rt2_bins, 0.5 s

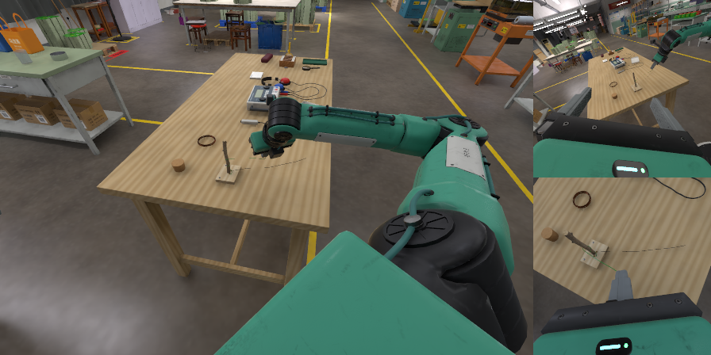R 532 -419 151, 52 -18 -83, -33 -94 0, 0. L 534 105 372, 37 -90 -25, -87 -24 -42, 110. Camera 115 -56 579, 54 -48 -69, -66 -75 0

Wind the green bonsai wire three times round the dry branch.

0 145 101 128 126 126 120 255 128 128 128 128 128 128 0
